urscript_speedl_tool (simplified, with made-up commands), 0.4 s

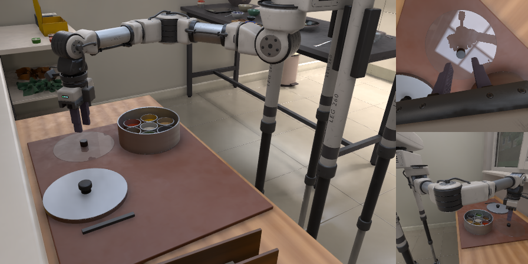R -322 452 874, 0 100 0, 19 0 98, 36. Base. Camera 534, 1 48 88, 100 -1 0

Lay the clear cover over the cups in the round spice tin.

speedl(in_tool([0.006, -0.005, 0.024, 0.00, -0.01, 0.02]), a=5)
rq_move(171)
set_base([0.000, 0.000, 0.000])
